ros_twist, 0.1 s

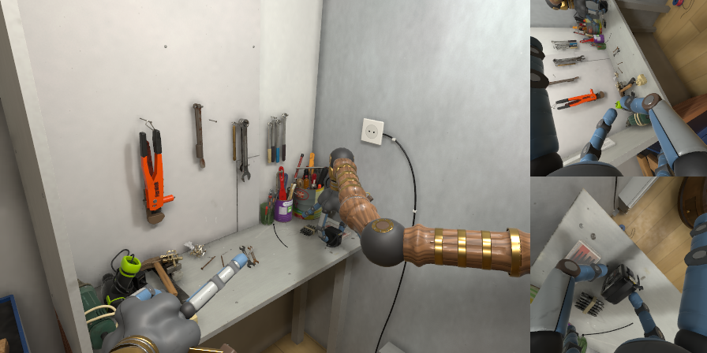R 811 -303 45, 1 0 -100, 1 100 0, 63, tips 0 -41 179, 146 0 158, 0 41 179, -144 0 160. L 601 410 251, 68 -59 -44, -68 -27 -69, 15, tips 0 17 179, 146 0 157, 0 -17 179, -141 0 162. Camera 144 607 694, 70 -61 -37, -65 -76 2

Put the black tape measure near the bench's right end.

right_twist: {linear: {x: 0.001, y: 0.004, z: 0.012}, angular: {x: 0.00, y: 0.00, z: 0.00}}
right_gripper: {position: 0.063}
right_thumb: {thumb_x: 0.000, thumb_y: 0.000, thumb_z: 0.000}
right_index: {index_x: 0.000, index_y: 0.000, index_z: 0.000}
right_middle: {middle_x: 0.000, middle_y: 0.000, middle_z: 0.000}
right_ring: {ring_x: 0.000, ring_y: 0.000, ring_z: 0.000}
left_twist: {linear: {x: 0.000, y: 0.000, z: 0.000}, angular: {x: 0.00, y: 0.00, z: 0.00}}
left_gripper: {position: 0.015}
left_thumb: {thumb_x: 0.000, thumb_y: 0.000, thumb_z: 0.000}
left_index: {index_x: 0.000, index_y: 0.000, index_z: 0.000}
left_middle: {middle_x: 0.000, middle_y: 0.000, middle_z: 0.000}
left_ring: {ring_x: 0.000, ring_y: 0.000, ring_z: 0.000}
